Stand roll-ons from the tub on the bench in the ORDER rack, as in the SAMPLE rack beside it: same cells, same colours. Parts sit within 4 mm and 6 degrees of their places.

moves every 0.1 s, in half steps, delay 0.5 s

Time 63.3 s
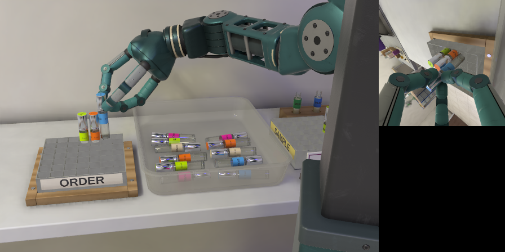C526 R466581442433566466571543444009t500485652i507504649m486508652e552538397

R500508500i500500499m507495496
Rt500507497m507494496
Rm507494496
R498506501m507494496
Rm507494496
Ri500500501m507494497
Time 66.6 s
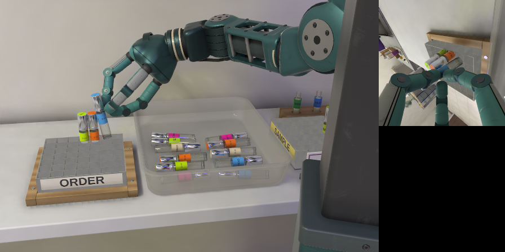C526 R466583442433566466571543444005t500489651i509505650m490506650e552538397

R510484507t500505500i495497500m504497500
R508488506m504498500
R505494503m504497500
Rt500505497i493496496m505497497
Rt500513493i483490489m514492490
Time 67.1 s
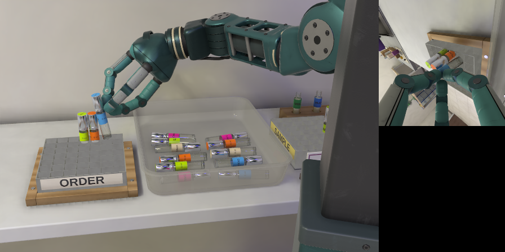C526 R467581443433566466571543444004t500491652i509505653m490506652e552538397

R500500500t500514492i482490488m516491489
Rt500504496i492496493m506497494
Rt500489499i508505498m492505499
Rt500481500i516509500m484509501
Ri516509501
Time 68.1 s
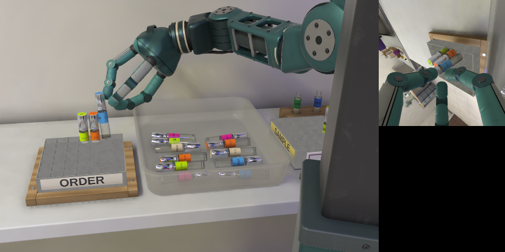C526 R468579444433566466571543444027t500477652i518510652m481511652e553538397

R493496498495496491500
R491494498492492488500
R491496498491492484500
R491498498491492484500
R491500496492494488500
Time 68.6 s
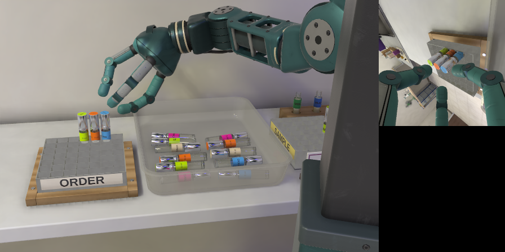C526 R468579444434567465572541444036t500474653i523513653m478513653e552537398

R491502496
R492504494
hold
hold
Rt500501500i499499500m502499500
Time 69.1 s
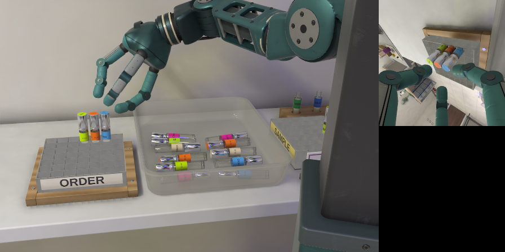C526 R466579443445571457579529446036t500474653i523513653m478513653e547535403

Rt500505500i495497500m505497500
Rt500505500
Rt500505500i495497500m505497500
Rt500505500i495497500m505497500
Rt500505500i495497500m505497500
Rt500505500i495497500m506497500
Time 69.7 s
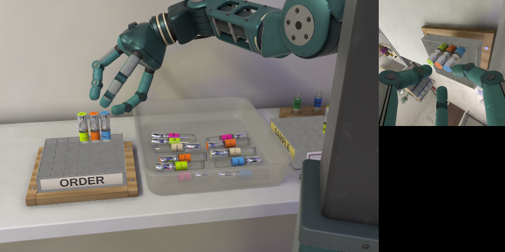C526 R465579442446571456580528446034t500475653i522513653m478512653e547534403

Rt500505500i495497500m506497500
Rt500505500i495497500m506497500
Rt500505500i495497499m506497499
Rt500505500i494497499m506497499
Rt500505500i495497500
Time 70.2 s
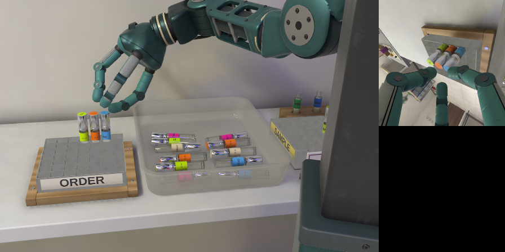C526 R465579442446571456580528446018t500482653i515509653m485508653e547534403

Rt500506500i495497500
Rt500504498i495497497m506497497
Rt500506497i493496496m508496496
R500498500
R500494500
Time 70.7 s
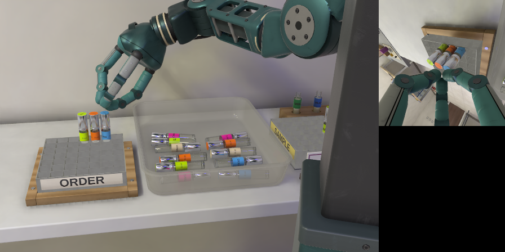C526 R465579442446571456580528446001t500491653i508505653m493504653e547534403

R500492500
R500492500
R500492500
R500492500
hold
hold
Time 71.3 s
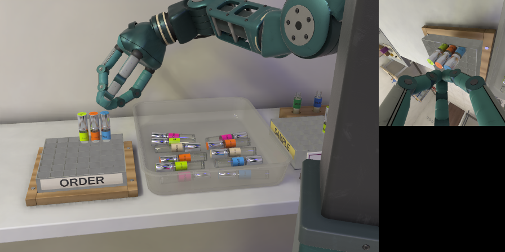C526 R465579442446571456580528446000t500492653i507504653m494504654e547534403

Rm506496496
Rt500505497
Ri494497497
R510498497506496500500t500502498i497498497m504498497
R524494495515490502500t500494499i504502499m496502499
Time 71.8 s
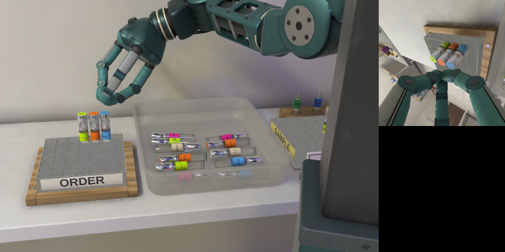C526 R465577442446571456580528446000t500492653i507504653m494504653e547534403

R547498491522486504500t500488499i510506499m489506499
R571506486528482504500t500488500i511506500m488507500
R591516482530480504500
R603524481533478505500
R609530479533478505500m499501500
R609534479532480503500
R607536480532480503500
R604540479532478503500t500501500
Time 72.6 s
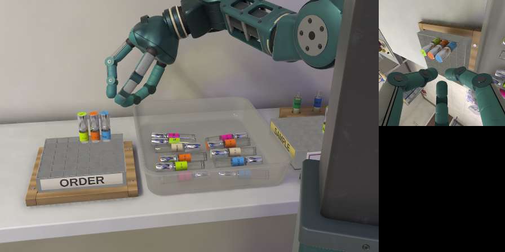C526 R473577441448576462583536458018t500482652i514508652m486508652e552537398

R595540481530478504500
R579538484528480504500
R555532490526484503500
R534526495521486500500
R516516498515490500500
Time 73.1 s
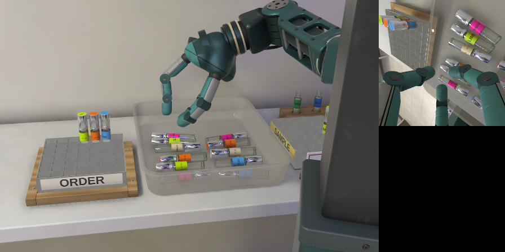C526 R503586436450584478586549489026t500479652i518511653m481511652e565542381

R506508498
hold
hold
R510506493
R521514486
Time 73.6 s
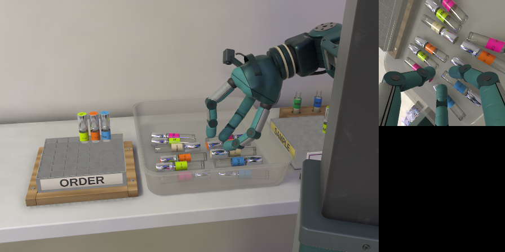C526 R519594433449585490584552513025t500480652i518511653m481511652e567542376

R526522482498498499500
R525526487
R524528495500498500500
R519524501
R513520502
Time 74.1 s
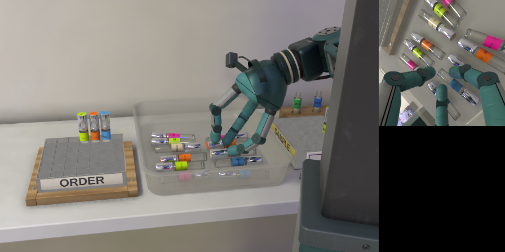C526 R520595432449586491584552515025t500480652i518511653m481511652e567542375

R507516502
R502512501
hold
hold
Ri500500501m500500501
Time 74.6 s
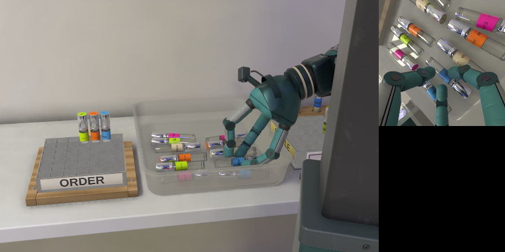C526 R526601430449585490584552516024t500480652i517510652m481511652e567542375

Ri498499501m502499501
Ri497499501
Rt500501499i499500500m499500500
Rt500505498i496497497m504498498
Rt500508497i491495495m508495496
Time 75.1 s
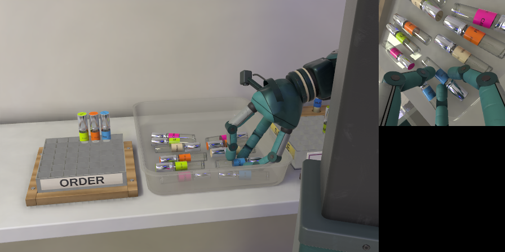C526 R527602430449585490584552516023t500480652i517510652m483510651e567542376

R500502500t500509497i490494495m510494495
R500492500t500504499i496498498m504498498
R500480500i496498498
R498466501i495497498m505497498
R498458499t500502499i494497497m506497497
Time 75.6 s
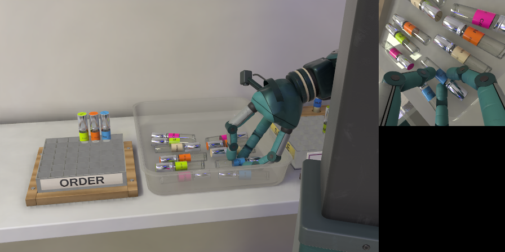C526 R527603430449585490584552516019t500481652i515508651m485509651e567542376

R499458498i493496497m507496497
R499464498t500503499i492495496m508495496
R500478500t500503498i491495495m509495495
Ri490494495m510494495
Rt500502499
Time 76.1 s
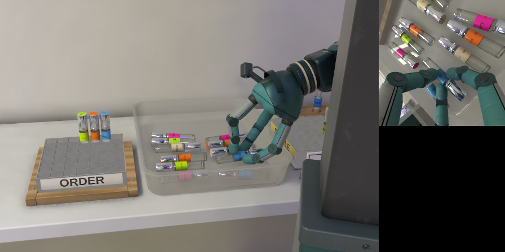C526 R527598430449586490584552516017t500485651i515508651m485509651e567542375

Rt500501500
R498498501
R496488501505494496500i490495494
R490478501512488492500i489495494
R482476501520482488500i489495494
R475478499523480485500i490495494m511495494
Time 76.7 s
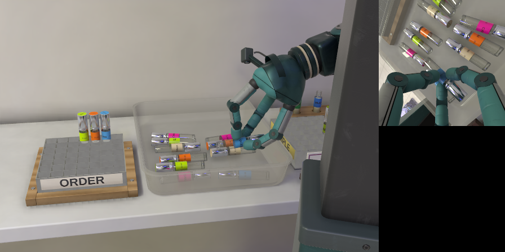C526 R526592430449586490584552516014t500488649i514508651m485508651e567542373

R466482499525476485500i490495494m511495494
R462484498525476485500i489495494m511495494
R459486501525476485500t500500501i489495495m511495495
R455486502524476483500i489496495m511496495
R452488501524476483500i489496495m511496495
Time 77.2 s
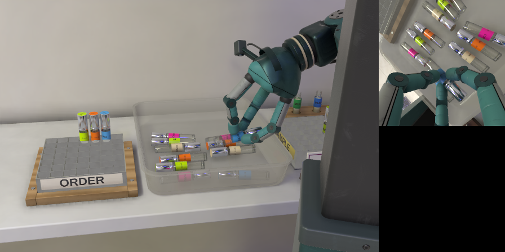C526 R524588430455589494585544529013t500488649i514508651m485508651e567542372

R450488500525476485500t500500499i489496494m511496494
R450490500525474485500i489496494m511496494
R448490500525474485500i489496495m511496495
R448492500525476485500i489496495m511496495
R448492500525476485500t500500501i489496495m511496495
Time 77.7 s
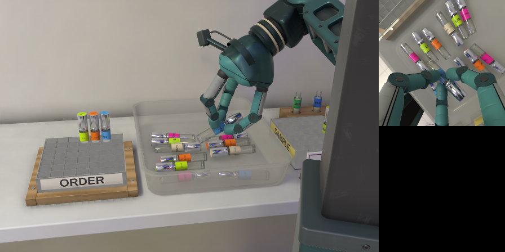C526 R514584431470595507581522554013t500488650i514508651m485508651e566542375

R448492498525476485500i488496495m511496495
R446494499527476484500i488496494m512496494
R446494499527476484500i488497494m512496494
R446494501525474485500i488497494m512497494
R448496500524474483500i488497494m512497494
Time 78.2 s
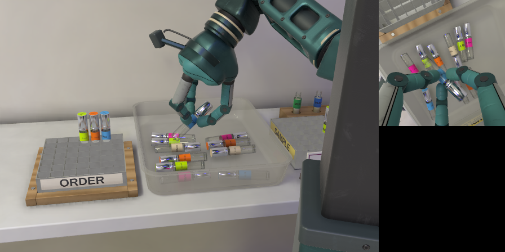C526 R501582431480595523569497573014t500488649i514508651m486508651e562542380

R450498500524476483500i488497494m512497494
R450498500525476485500i488497495m512497495
R452496499525476485500i488497494m512497494
R454498499525474485500i488497494m512497494
R456500498524474483500t500499500i488497494m512497494
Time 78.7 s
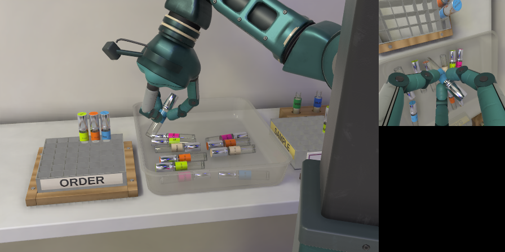C526 R488581432487591540549470582013t500488650i514508651m486508651e553541384

R458502499527476484500i488497494m512497494
R460504499527476484500i488497494m512497494
R466508499525476485500i488497494m512497494
R470508498524476483500i488497494m512497494
R479512498523478485500i488497494m512497494
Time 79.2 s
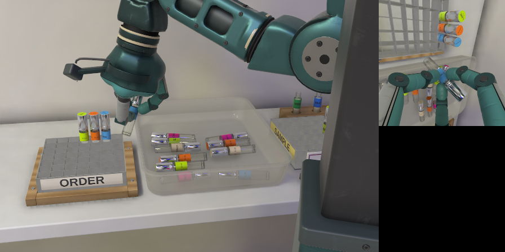C526 R477580432489582556527449581013t500488650i514508651m486508651e545539385

R483514499520480488500i488497494m512497494
R492516500516484489500i488497494m512497494
R496514499512488492500i488497494m512497494
R499508498507492496500i488497494m512497494
Ri488497494m512497494
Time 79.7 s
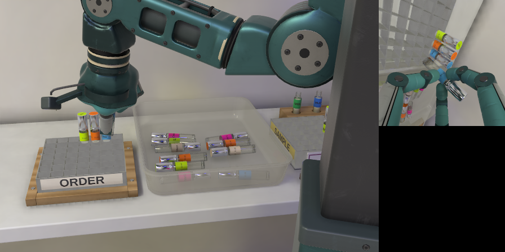C526 R467581432487570570502429570014t500487650i514508651m486508651e537536383

Ri488497494m512497494
Ri488497494m512497494
R501500502t500499501i489498495m511498496
R502502506496500499500t500498501i490499495m510498496
R505502509494498500500t500497501i490499496m509499496
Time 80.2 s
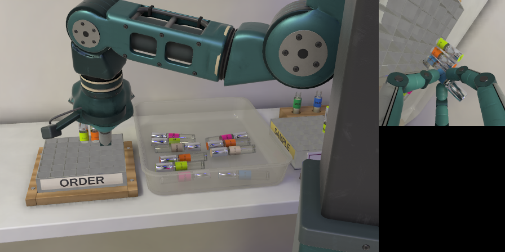C526 R464584432482561577486421559014t500487650i514508651m486508651e536536381

R505504509i491499496m509499496
R504508505t500498501i491499497m509499497
R501506502i492499497m509499497
Rt500502499i494497498m506497498
hold
hold
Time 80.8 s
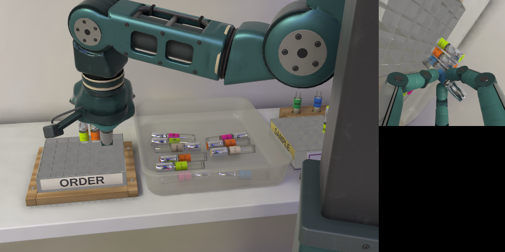C526 R465585433482563575486423562016t500485650i514508651m485509651e537536382

R499498498502500501500
R499498498504500501500
R499500498504500501500
R499500498504500501500
R499502498502500501500
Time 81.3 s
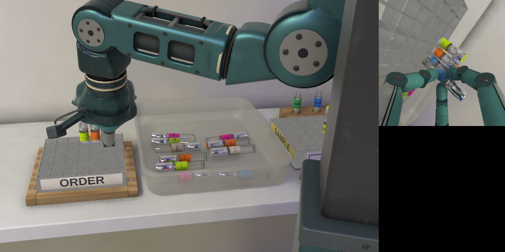C526 R465586434482563575486423562016t500485650i514508652m485509651e537536382

hold
hold
hold
hold
R502500501
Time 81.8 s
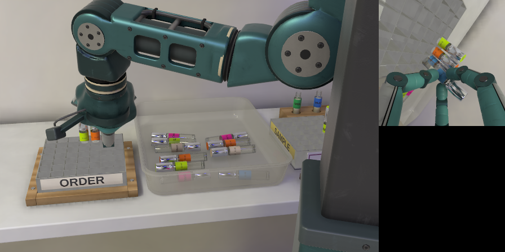C526 R465585434481561577486420559015t500486650i514508652m485509651e537537382

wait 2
R500502500i495497497
R500504500
R500504500
R499504498
hold
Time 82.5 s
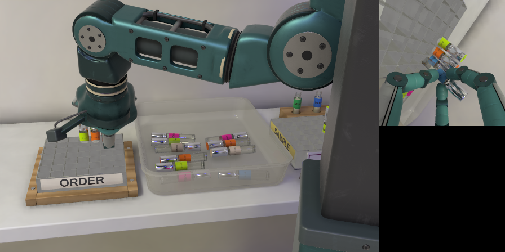C526 R465586434481561577487420559015t500486650i514508652m485509651e537537382

hold
hold
R501508502t500499501i496498498m504497498
R501514502m504498498
R500516500t500498501i497498499m503498499
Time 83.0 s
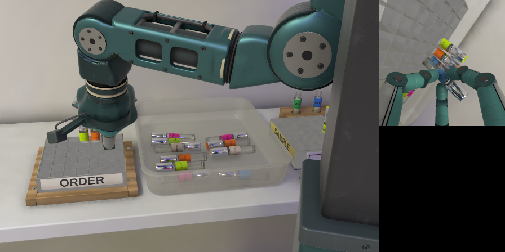C526 R465587434481561577487420559015t500486650i514508651m485509651e537537382

R500514500
R500510500t500497500i499500499m501500499
Rt500494501i504502500m497502500
Rt500492502i506504501m494503501
Ri506504501m494503501
hold
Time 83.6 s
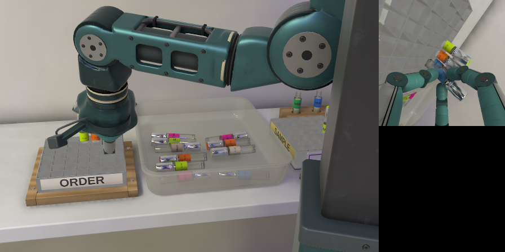C526 R465589434481561577487420559017t500484651i515509652m485509652e537537382

Rt500499500i502501500
hold
hold
hold
hold
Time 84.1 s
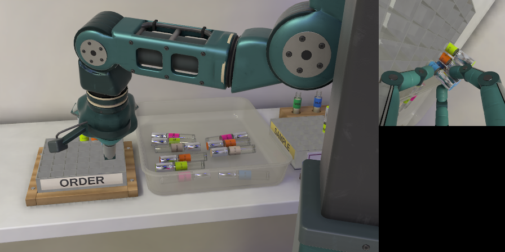C526 R465590434481561577487420559031t500476653i521512652m479512652e537537382

hold
hold
hold
hold
hold
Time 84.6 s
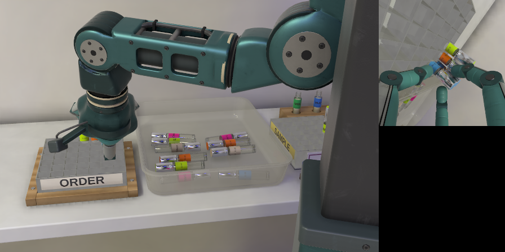C526 R465590434481561577487420559033t500475653i522513652m478513653e537537382

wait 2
R501492496
R502482491
R503468489494504502500
R505462490488508503500
R509468495479512508500
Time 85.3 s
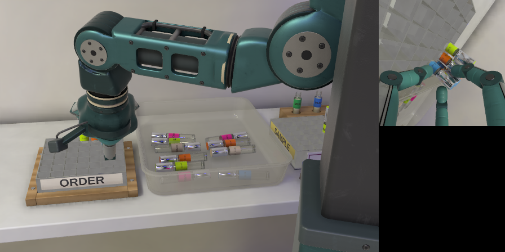C526 R465590434481561577487420559033t500475653i522513652m478513653e537537382

R512478499474516510500t500503500i498499500m503498500
R515488502468520511500t500503499i497499499m503498499
R515494502468520511500t500509496i489494495m512493495
R519498501468520511500t500502500i498499500m502499500
R521500500468520511500t500505498i494496497m507496497
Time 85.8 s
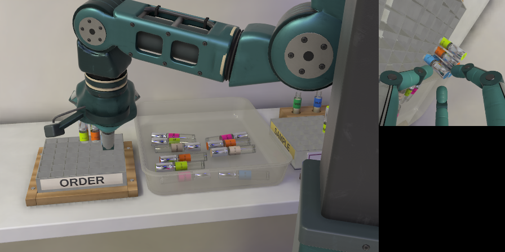C526 R466583431483566573492425566033t500475653i522513652m478513653e538537382

R525502499466522512500t500497502i503502503m496502502
R527506499466520512500t500502499i497498499m503498499
R529508498468520511500t500497502i503502503m496502503
R530508498468520511500
R532510497468520511500
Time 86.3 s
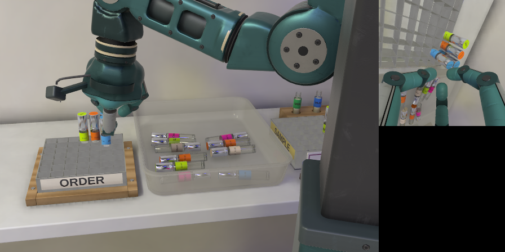C526 R470582431487581557509444582019t500481651i516509650m485509651e539537386

R534510495468520513500i501501500m498501500
R537512491468520511500
R539512491466520512500
R541514492466520512500
R541514490468520511500
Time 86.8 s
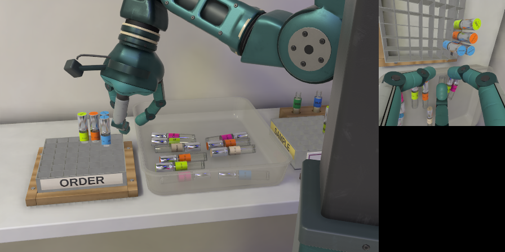C526 R478584430485594531532475592023t500480652i517510653m483510653e545538390

R541514490468520511500
R540516488468520511500
R540516488468520511500
R540516488468520511500
R537514490468520511500
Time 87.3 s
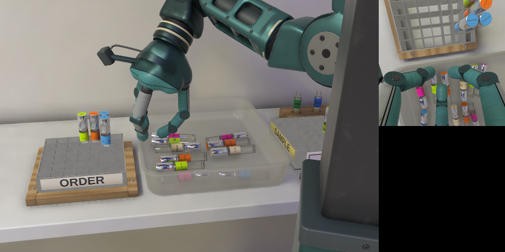C526 R488587427478597506549506587025t500480653i518510652m482510652e553540389

R535516490468520511500
R529516492468520511500
R522514496472518510500
R512512499475514507500
R506510500481512505500
